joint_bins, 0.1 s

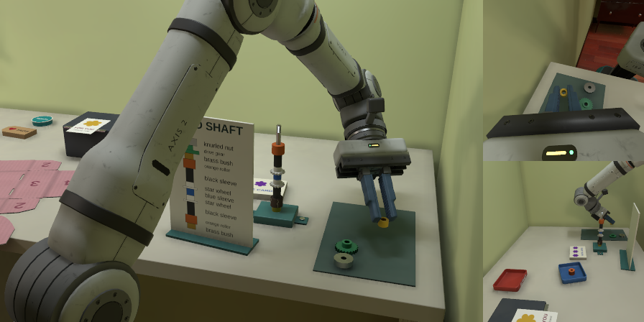R joints 8 35 92 -35 91 -36, 504 -188 73, -58 -50 -64, -65 76 0, 14. Torso joints 357. Camera -267 -440 483, 77 51 -38, 56 -83 0

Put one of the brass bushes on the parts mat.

129 133 128 128 126 131 20 128
